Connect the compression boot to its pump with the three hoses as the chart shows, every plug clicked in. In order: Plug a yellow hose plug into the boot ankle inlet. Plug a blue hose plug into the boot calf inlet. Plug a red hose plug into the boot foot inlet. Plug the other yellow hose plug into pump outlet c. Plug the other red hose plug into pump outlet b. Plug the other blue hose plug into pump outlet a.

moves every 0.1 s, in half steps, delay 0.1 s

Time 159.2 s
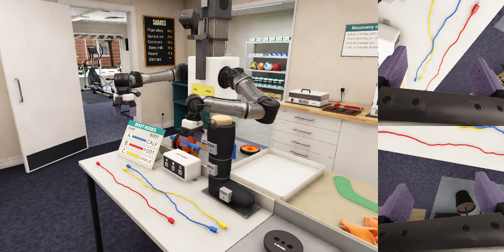C517 R414585563503600492590494457094e409549648 L500601505491600498443493418094e585566519

hold
L500490500
L500474500
L500454500
L500440500
L500442500
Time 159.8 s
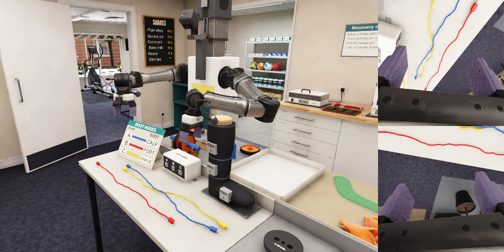C517 R414585563503600492590494457094e409549648 L500594505491600498443493418094e584564518

L500454500
L500474500
hold
hold
L500500500
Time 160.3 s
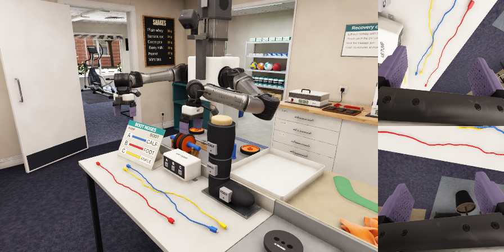C517 R414585563503600492590494457094e409549648 L500586505491600498443493418094e583561517

R500496500 L500496500
R500486500e500486500 L500486500e500484500
R500472500e500472500 L500474500e500470500
R500460498e500460500 L500460500e500458500
R500452500e500454500 L500452500e498454500
R500444500e500448500 L500444500e498450498
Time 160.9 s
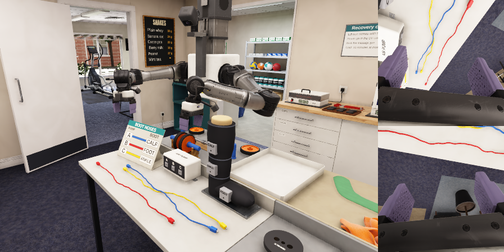C517 R414579563503600492590494457094e409544648 L500581505491600499443493418094e583556517

R500450500e500454500 L498448500e498456498
R500464500e500464500 L500462500e500464500
R500466500e500464500 L500466500e500464500
R500464500e500464500 L500464500e500462500
R500462500e500462500 L500462500e500462500
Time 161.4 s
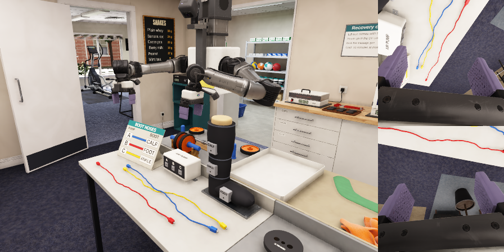C517 R414568563503600492590494457094e409533648 L500569505491600499443493418094e582545517

R500462500e500462500 L500462500e500462500
R500464500e500462500 L500464500e500464500
R500464500e500466500 L500464500e500464500
R500464500e500466500 L500466500e500464500
R500466500e500466500 L500466500e500464500
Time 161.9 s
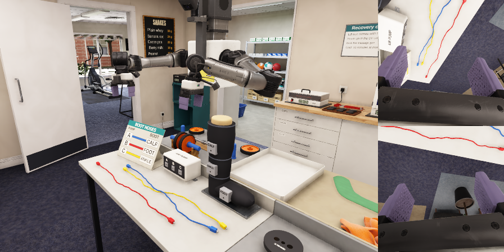C517 R414558563503600492590494457094e409523648 L500559505491600499443493418094e582535517

R500466500e500464500 L500466500e500466500
R500468500e500466500 L500466500e500466500
R500468500e500466500 L500468500e500466500
R500476500e500470500 L500476500e502468502
R500488500 L500488500e502480502
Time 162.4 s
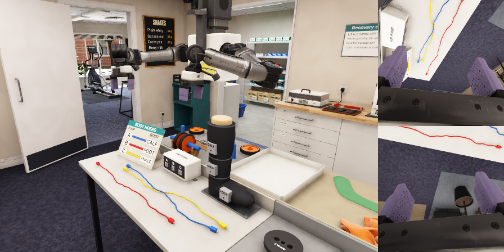C517 R414549563503600492590494457094e409514648 L500550505491600499443493418094e582526517

hold
hold
hold
R500496500
hold
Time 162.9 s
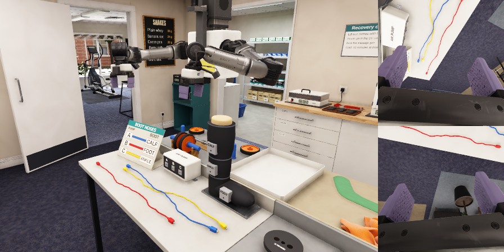C517 R414548563503600492590494457094e409512648 L500549505491600499443493418094e583523517

B501500503
B502500508
B504500514
B507500520
B509500526
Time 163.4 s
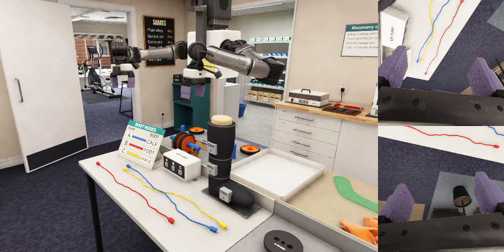C517 R415547560503600492591494459094e409512645 L503549504491600498444493417094e585523518

B511500532
B513499538
B516498544
B518498549
B521498554
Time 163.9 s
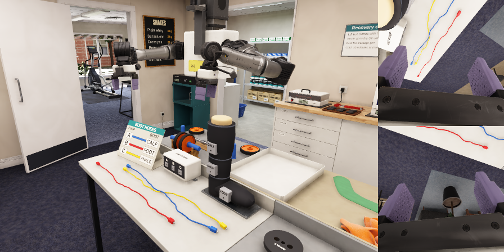C517 R423547542504600493595494471094e407511626 L517549497491600497455493411094e597523521

B523496559
B526494563
B528492567
B531490571
B533488575
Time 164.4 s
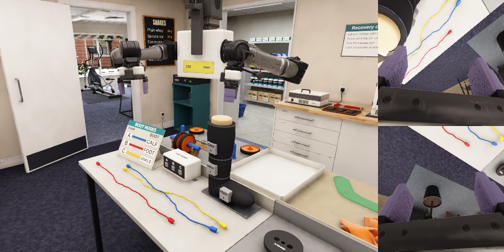C517 R441547513505600494600494492094e406511591 L542548489492600495475493403094e615523530

B534486578
B535482581
B536479584
B537476586
B536473587
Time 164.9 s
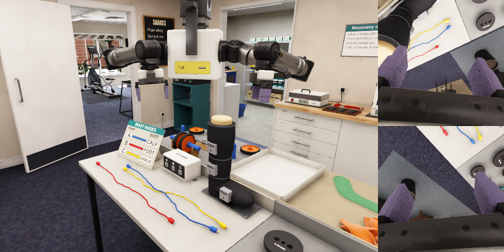C517 R467547483507600496598494521094e412511547 L571549489493600493504493400094e629523548

B535470588
B533467588
B532465589
B530463589
B526462588
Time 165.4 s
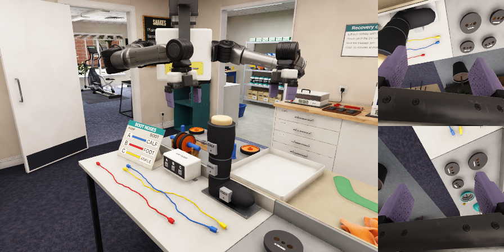C517 R498547462508600498586494551094e425511506 L594549501496600491535493407094e631523576

B523461588
B520461587
B517461584
B514462581
B511463579
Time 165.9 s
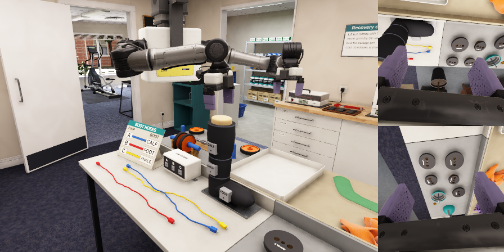C517 R528547457508600501566494575094e445511476 L608548524499600490563493422094e619523607

B508465576
B505467572
B503470568
B502473565
B501475560
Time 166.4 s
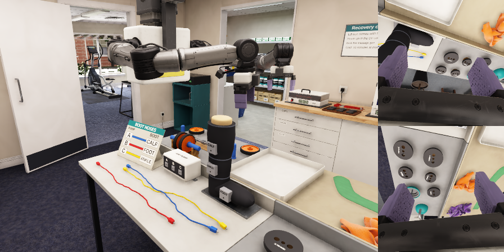C517 R550547466508600503543494590094e466511462 L609549552501600490581493442094e598523635

B499478555
B498481550
B498484545
B498486539
B498488533
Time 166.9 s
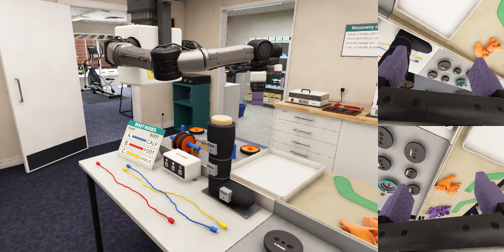C517 R564547480507600504525494597094e482511459 L605548575503600491591493459094e578523654

B498491527
B498493522
B499495516
B500497509
hold
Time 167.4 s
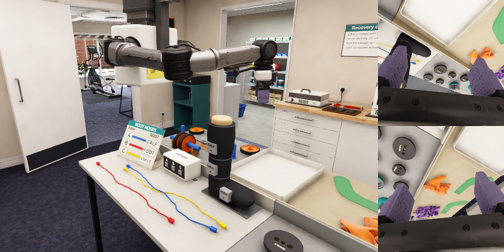C517 R570547488507600505515494599094e490511460 L602549587504600491595493468094e567523663

hold
hold
hold
R500502502502500500500
R500506506506500500500
R498516512514500498500
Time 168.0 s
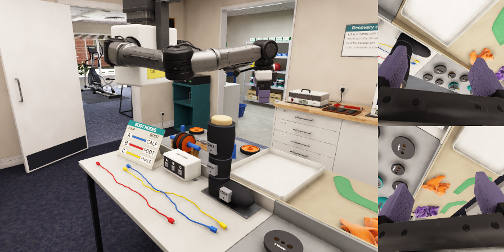C517 R570547488507600505515494599094e490512460 L601548588504600491595493468094e566523663

R497524522522500497500
R495532530530502495500e486534490
R495536538540504493500e480540487
R493540542548506492500e474554487
R492538548556508492500e468564487
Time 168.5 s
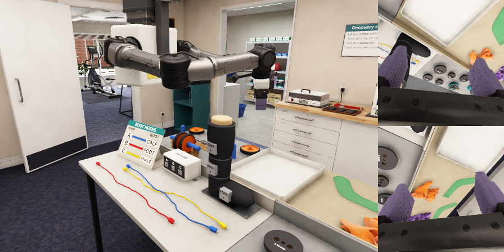C517 R569554495511596527516471595094e487519458 L602548587504600491595493468094e566523663

R492530546562514490500e462570487
R491526542568520490500e452576488
R493520532572528492500e444580490
R495514518574534492500e438582492
R494508500576542493500e428584494
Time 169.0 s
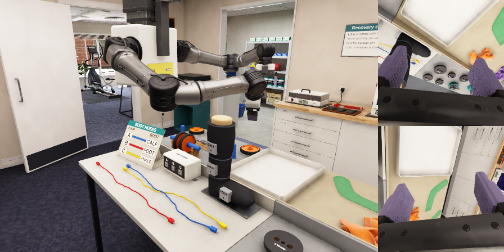C517 R567562506525565571523424561094e476537455 L601548588504600491595493468094e566523663

R493508478576550497500e420582497
R492512454576556501500e412580501
R490520430574562506500e406574503
R481534409570566510500e400568507
R472550391565570516500e396562511
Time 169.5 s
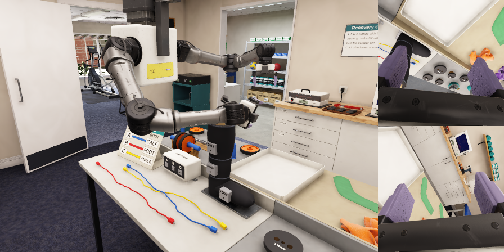C517 R566565498563512577534407487094e455558454 L601548588504600491595493468094e566523663

R460568379561570522500e394554514
R444584374557570526500e394544514
R430598374553570532500e394534516
R414608383549566536500e399526517
R402612393545562539500
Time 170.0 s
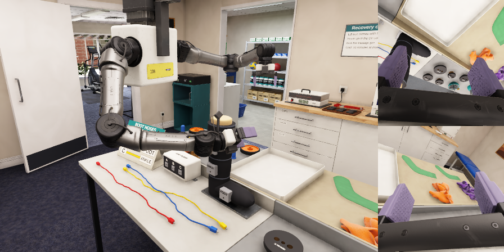C517 R554583468596500527521437425094e428570457 L601548587504600491595493468094e566523663

R391614406541558541500
R385610422537552541500e414504515
R384604438533546541500e422498515
R386594454529540539500e430494512
R393582468527534537500e440492512
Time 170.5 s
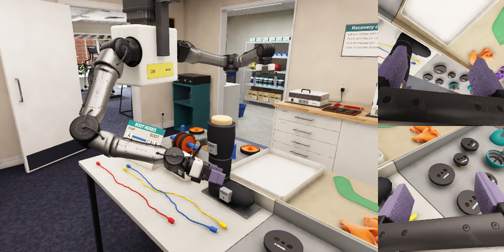C517 R526612445593534484494472404094e405572461 L601548588504600491595493468094e566523663

R401570477523528533500e448492510
R413556485519524527500e456490507
R428544490515518524500e466490505
R446532494513514518500e476492503
R464522497508508514500e484494503
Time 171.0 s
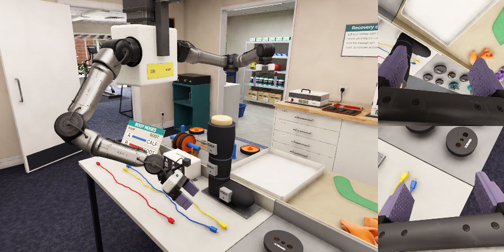C517 R501629439574562473476487404094e392570463 L601548588504600491595493468094e566523663

R480510499504504508500e490498500
Re496498500
R500500500
hold
hold
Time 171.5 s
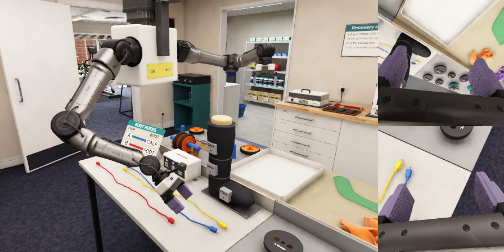C517 R496632438568568473473489404094e390569463 L601548588504600491595493468094e566523663

R509510518502508502460
R517520539506516504460
R528532563510524506460
R534536571510528508460
R539538579512530508463
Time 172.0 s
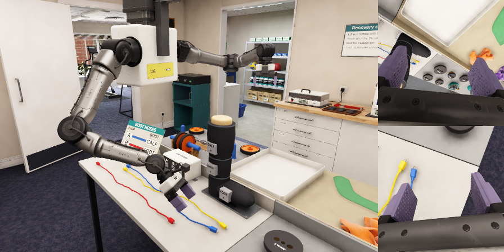C517 R499635445564570469463492407079e393577471 L601549588504600491595493468094e566523663

R537540581512532508500e555562588
R537540581512532510500
R537540581512532510500
R539540581512532510500
R537540581512532508500
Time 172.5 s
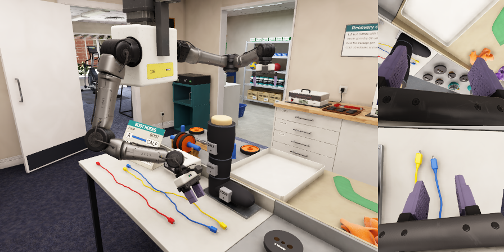C517 R509646466548579461439498421042e407592495 L601548587504600491595493468094e566523663

R537538579512530508500
R533536577512528510500
R528530563508524508500
R522522545506518506500
R511512524
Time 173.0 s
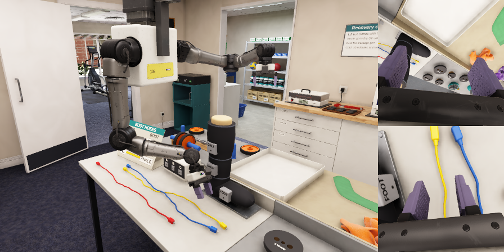C517 R518655486531586459421500439042e424598516 L602548588504600492595493468094e566523663

hold
R498500500500500500500
hold
R496498498502500500500
R482488491506500504500e483500485
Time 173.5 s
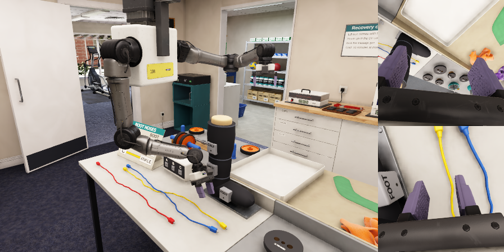C517 R519657489529587459418500442042e427598519 L601548588504600491595493468094e566523663

R465476483510500508500e469500477
R447464472514500510500e457498471
R439458468518500511500
R443462472516500511500
R459472479512500510500
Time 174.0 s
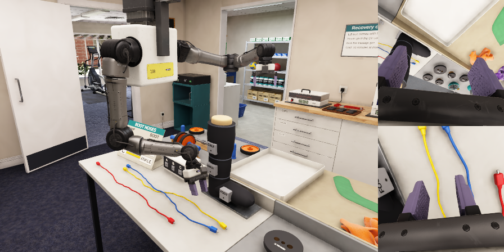C517 R509650484523592468418501442042e419597513 L601548588504600491595493468094e566523663

R478486491
R494494496502500502500
R500500500
hold
R498498502
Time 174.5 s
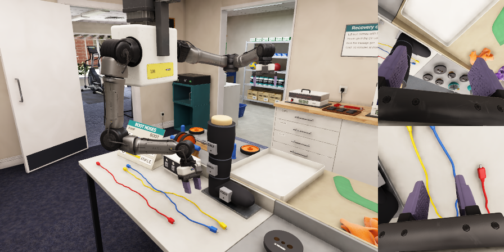C517 R503646481519595474418500442042e415597511 L601548588504600491595493468094e566523663

R490484510
R483470521
R479466525
R479470525
R487480516
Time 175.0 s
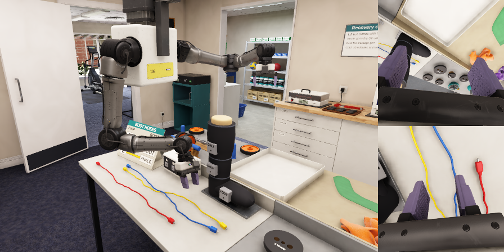C517 R500641485519595474418500442042e411597513 L601548588504600491595493468094e566523663

hold
hold
hold
hold
R490484510
R481468521
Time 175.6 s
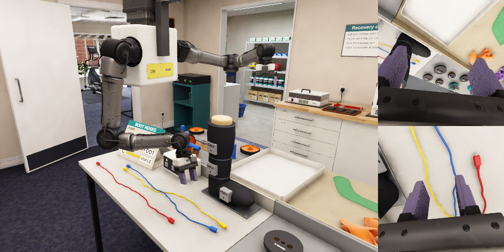C517 R499639487519595474418500442042e410597514 L601548588504600491595493468094e566523663

R475464527
R477470525
R487482516
hold
hold
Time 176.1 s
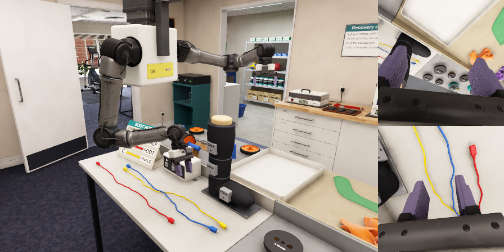C517 R494631492519595474418500442042e405596517 L601549588504600491595493468094e566523663

hold
R490484510
R481468521
R475462529
R479468527500500502500
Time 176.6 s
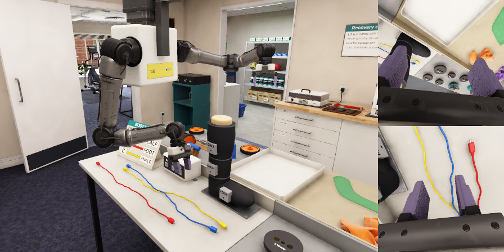C517 R492628494519595474418500442042e403596519 L601548588504600491595493468094e566523663

R487480516
hold
hold
hold
R518518491498500498500e512502488
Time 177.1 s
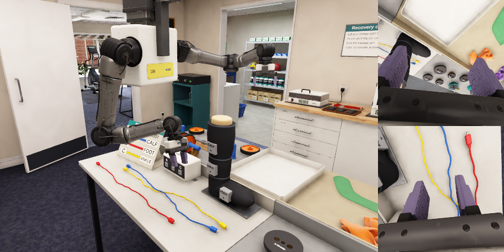C517 R489623498518595474418500442042e401595521 L601548588504600491595493468094e566523663

R535536481494500496500
R555552472492500496500
R565564468494500494500
R571570466492500492500
R571570464492502492500
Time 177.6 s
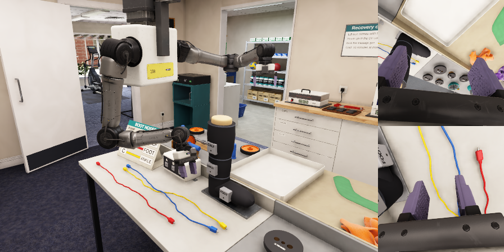C517 R501636492521593469418500442042e408597518 L602548588504600492595493468094e566523663

R571570466492502494500
R573568464492500494500
R571568464492500492500
R567566466492500492500
R555554472494500494500
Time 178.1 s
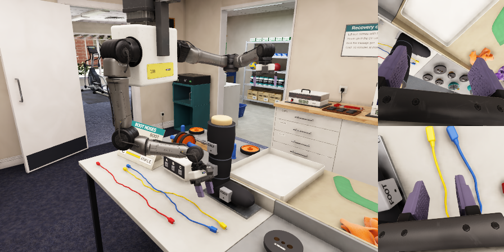C517 R519654482526589462418500443042e426597514 L601548587504600491595493468094e566523663

R541538481496500496500
R522520491
R508508498498500498500
hold
hold
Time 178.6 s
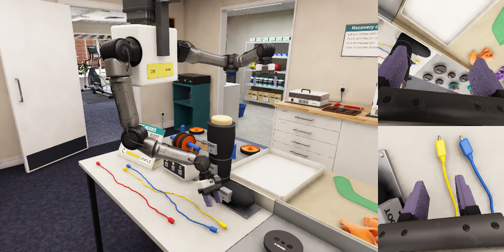C517 R527661479528587459417500444042e437596512 L601548587504600491595493468094e566523663

R508510486500500500489
R515520469
R524530453502498500500
R528540449
R525546455500498500500
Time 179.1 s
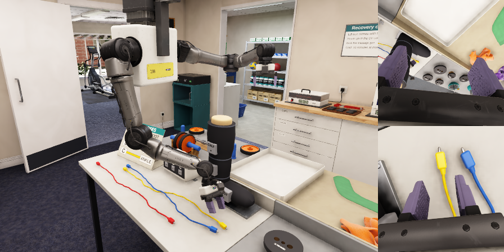C517 R530666472529587459418500443039e442594509 L601549588504600491595493468094e566523663

R519546469
R509540484
R506528492
R502514498
hold
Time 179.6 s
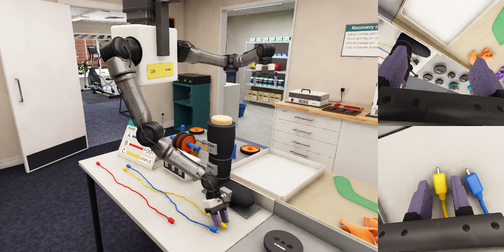C517 R534676466529587459418500442031e456589504 L601548587504600491595493468094e566523663

hold
R500500500500500500469
hold
hold
hold
hold
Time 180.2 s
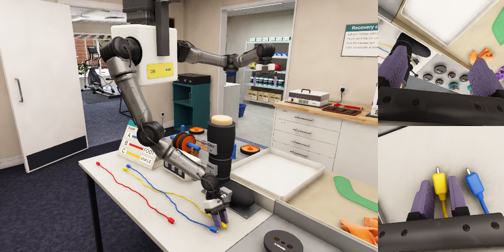C517 R534676466529587459418500442020e457589504 L601548588504600491595493468094e566523663

hold
hold
hold
R492480492500496500500
R486462486500490500500e441518484
R478456487500478500500e429518474
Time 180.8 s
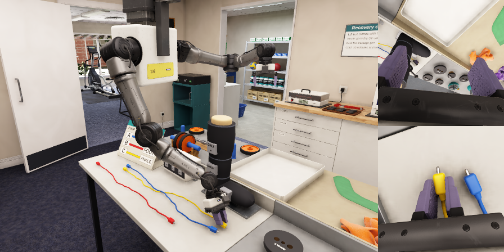C517 R533673465530587460419500441016e455590504 L602548588504600491595493468094e566523663

R482458495500468500500e431512468
R482462507500462500500
R481466517500460500500
R479472529502460500500
R481476537502460500500
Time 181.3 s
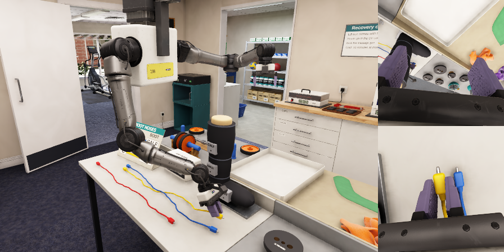C517 R528663466540587470441500419016e437593496 L601548588504600491595493468094e566523663

R483480539500460500500
R483482541500460500500
R483482541500460500500
R483480541500460500500
R481480539500460500500
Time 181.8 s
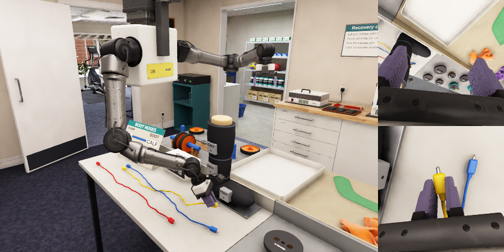C517 R523658477548587486473500404016e425591489 L601548588504600491595493468094e566523663

R481480541502460500500
R481480541502462500500
R483480541500462500500
R483480541500460500500
R483478539500460500500
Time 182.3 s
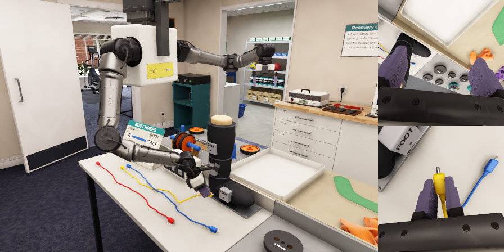C517 R518653487550587504509500400016e418587480 L601548588504600491595493468094e566523663

R481478539502460500500
R479478541502460502500
R481478541500460500500
R481478539500460500500
R481478539500462500500
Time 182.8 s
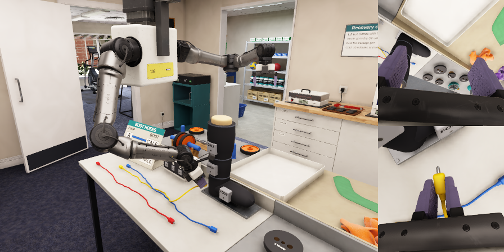C517 R513647498545587521544500410016e417582471 L601548587504600491595493468094e566523663

R483478537500462500500
R485484533502468500500
R489488522502476502500
R492492512
R498496504500496500500
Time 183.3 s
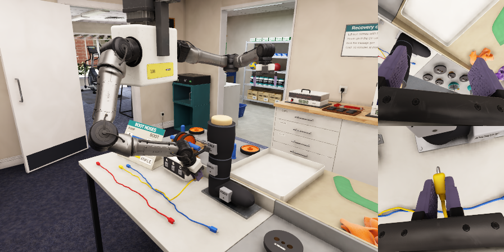C517 R510642506537587533567500425016e418578466 L601549588504600491595493468094e566523663

hold
hold
hold
hold
R520496509
R539492517
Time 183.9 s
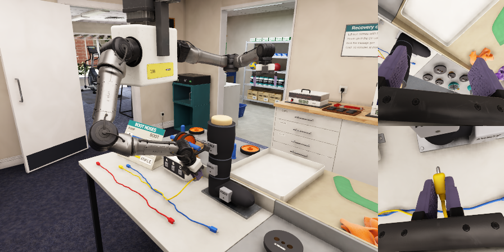C517 R509642506537587534567500426016e418578466 L601548588504600491595493468094e566523663

R543492521
R531498517
R521500515
R517500515
R514498514
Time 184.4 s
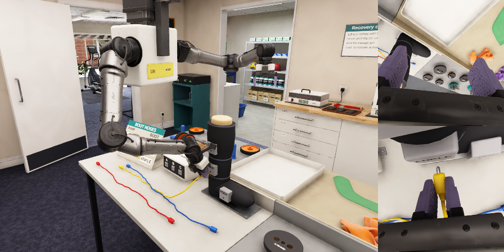C517 R518641510537587534567500426016e426581469 L601549588504600491595493468094e566523663

R514498512
R519500515
R519498515500502498500
R523498519
R525498519
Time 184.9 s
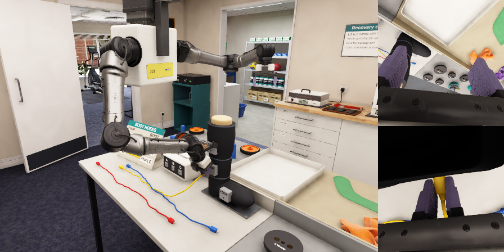C517 R519641512536587533567500426016e428581471 L601549587504600491595493468094e566523663

R523498519
hold
hold
R508498506500500498500
R498500498500500500500
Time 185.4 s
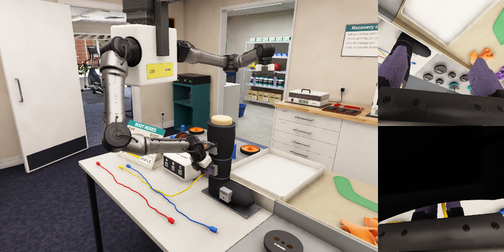C517 R520641513536588532566500425016e430582471 L601549587504600491595494468094e566523663

R496500496
hold
R498500498
hold
hold
R498500498500500500511
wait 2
